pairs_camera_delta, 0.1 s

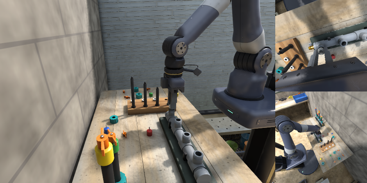R 138 51 617, 4 92 39, 10 38 -92, 22. Base. Camera 401, -4 -92 -39

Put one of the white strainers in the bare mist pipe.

position x=+1 y=+7 z=+3 rotation rx=+0.0 ry=+0.0 rz=+0.1 grip=-6 | base forward=+0 left=+0 turn_left=+0.0
